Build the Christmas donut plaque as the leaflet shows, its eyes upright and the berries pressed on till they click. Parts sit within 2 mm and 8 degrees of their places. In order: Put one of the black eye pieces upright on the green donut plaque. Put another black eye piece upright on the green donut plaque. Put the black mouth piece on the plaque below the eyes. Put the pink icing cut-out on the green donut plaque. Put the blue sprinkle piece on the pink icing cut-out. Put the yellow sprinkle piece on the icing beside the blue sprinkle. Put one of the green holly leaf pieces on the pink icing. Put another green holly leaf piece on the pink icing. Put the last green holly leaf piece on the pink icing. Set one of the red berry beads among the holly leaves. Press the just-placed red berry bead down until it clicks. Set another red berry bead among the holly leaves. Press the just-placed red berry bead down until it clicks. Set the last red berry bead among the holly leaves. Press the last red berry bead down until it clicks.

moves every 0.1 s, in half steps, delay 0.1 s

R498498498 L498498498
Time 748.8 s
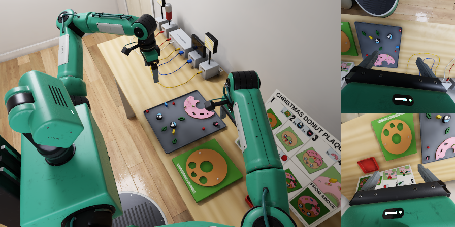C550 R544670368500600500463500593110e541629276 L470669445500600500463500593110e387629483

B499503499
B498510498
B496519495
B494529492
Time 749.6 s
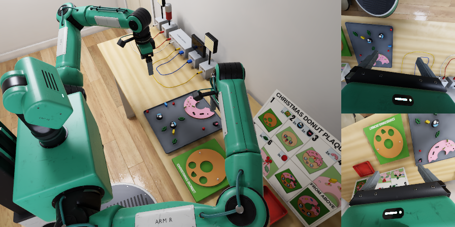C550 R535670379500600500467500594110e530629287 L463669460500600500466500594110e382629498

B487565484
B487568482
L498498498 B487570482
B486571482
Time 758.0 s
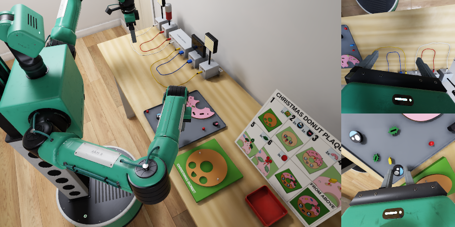C550 R498715401499600500598501481031e477645312 L442669520500600500480500598110e367629572

R526498432500580500500
R528498432500580500500
R526498432498580500500e474500458
R526498432498580498500e473496462
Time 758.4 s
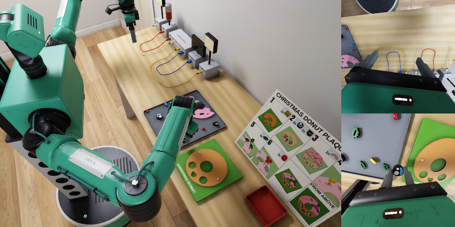C550 R504715385500600500567500426031e470645300 L442669520500600500480500598110e367628572

R526498432498580498500e471500459
R528498434500580500500e475504466
R526498434500580500500e477504470
R526498434498578500500e477506470
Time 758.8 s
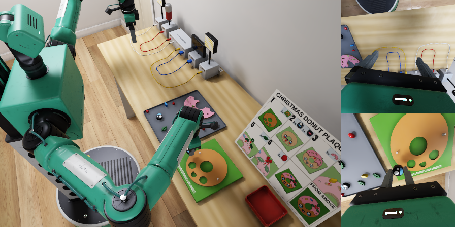C550 R510715372500600500514500401031e464646291 L442669520500600500480500598110e367628572

R526498434498578498500e476504472
R526498434500580498500e476502474
R526498436500578498500
R523500440500572500500
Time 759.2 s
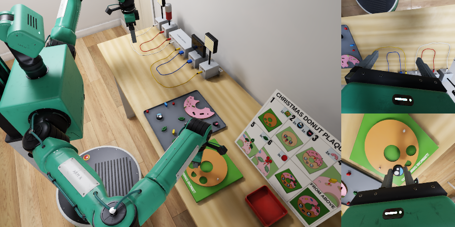C550 R515715360500600500465500406031e460646287 L442669520500600500480500598110e367629572

R521504448500564500500
R516516459498550500500
R511526469498536500500
R506526482500522500500
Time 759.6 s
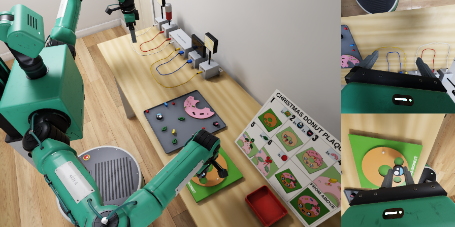C550 R520718348500600499424500434031e456648282 L442669520500600500480500598110e367629572

R501516492500510500500
R498506498
R498500500500500498500
hold
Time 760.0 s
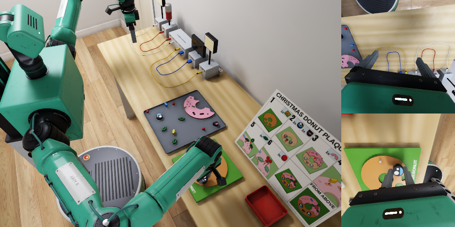C550 R520721346500600499420499440031e456649282 L442669520500600500480500598110e367629572

hold
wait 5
R498498502
hold
hold
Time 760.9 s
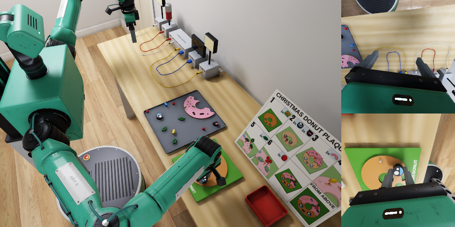C550 R520721346500600500420500440031e456649282 L442669520500600500480500598110e367629572

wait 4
R498508502
R496514502
R496514502
R498508500
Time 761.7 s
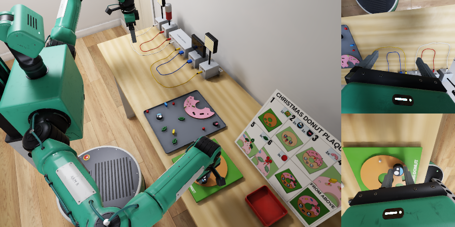C550 R520723347500600500420500440031e456650282 L442669520500600500480500598110e367629572

R498504500
R498504500
hold
hold
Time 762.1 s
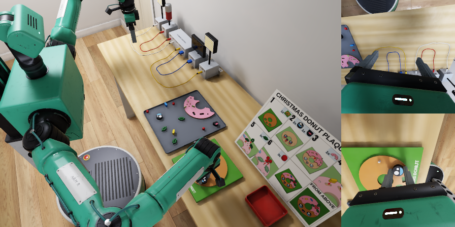C550 R520724347500600500420500440031e457651282 L442669520500600500480500598110e367629572

hold
R498500500
R498504500
hold
R498500498500500500510
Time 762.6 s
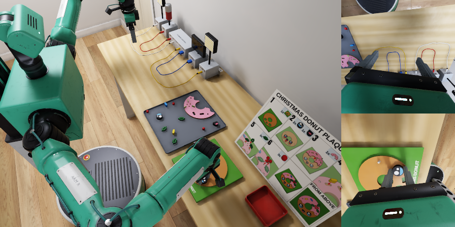C550 R520725347500600500420500440031e457651282 L442669520500600500480500598110e367629572

R498498498500500500507
R498498500
hold
R498496500
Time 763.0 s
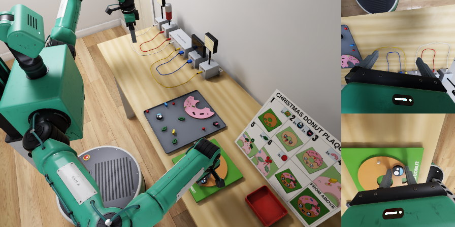C550 R520725347500600500420500440038e457651282 L442669520500600500480500598110e367629572

R498488500
R496476504e502484504
R488462517
R479456536500498500500
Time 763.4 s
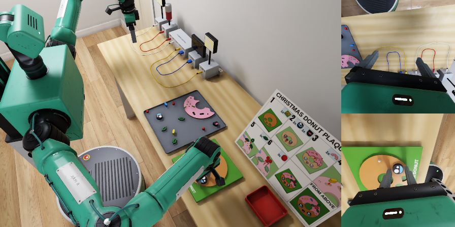C550 R520722347500600500420500440038e456650282 L442669520500600500480500598110e367629572

R460466569500496500500
R445484598500494500500
R434496617500492502500
R431498622500492502505e553484565
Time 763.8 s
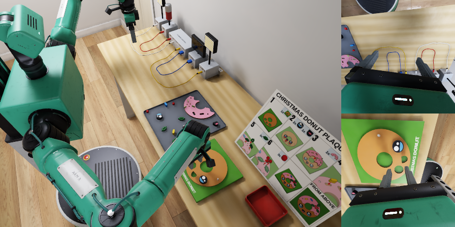C550 R511717363500600500422500438038e460646286 L442669520500600500480500598110e367629572

R429498624500492500500e554480573
R429500624502492500500e555484583
R429500624502492500500
R429498624502492500500
